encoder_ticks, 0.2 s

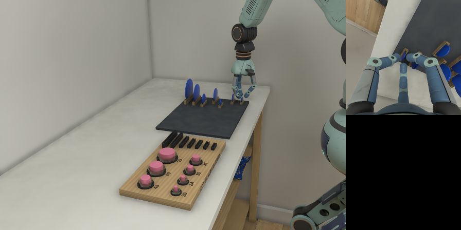R joints 30 29 113 8 31 -36, 370 -224 48, 0 0 -100, 100 0 0, 16, tips 0 -16 147, 14 8 146, -14 8 147. Torso joints 256. Base. Camera 122 1093 504, 36 -85 -38, -93 -38 -4
2384,2373,3338,2142,2397,1635,16,0,-16,147,14,8,146,-14,8,147,256,0,0,2048

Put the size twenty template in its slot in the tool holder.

2383,2389,3337,2146,2382,1631,16,0,-16,147,14,8,146,-14,8,147,256,0,0,2048
